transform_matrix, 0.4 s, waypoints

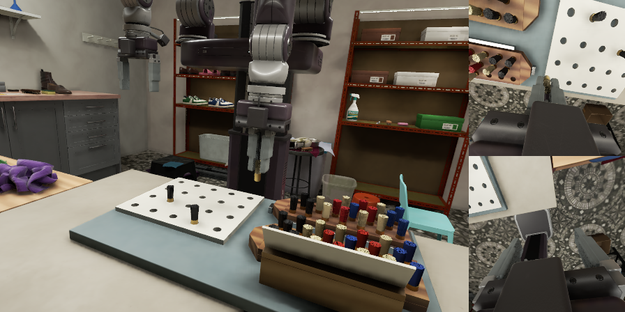R 317 -201 248, 0 0 -100, 0 -100 0, 94. L 418 197 119, 1 -1 -100, 1 -100 1, 13. Base. Camera 915 362 270, -88 -39 -25, -42 91 6
right matrix: 1.000 0.000 -0.002 0.317 0.000 -1.000 0.000 -0.201 -0.002 0.000 -1.000 0.248; gripper: 0.094
left matrix: 1.000 0.009 0.006 0.418 0.009 -1.000 -0.011 0.197 0.006 0.011 -1.000 0.119; gripper: 0.013
base: 0.000 0.000 0.000

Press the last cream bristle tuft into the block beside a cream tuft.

right matrix: 1.000 0.000 -0.001 0.317 0.000 -1.000 -0.001 -0.201 -0.001 0.001 -1.000 0.248
left matrix: 1.000 0.010 0.004 0.379 0.010 -1.000 -0.002 0.314 0.004 0.002 -1.000 0.111; gripper: 0.000
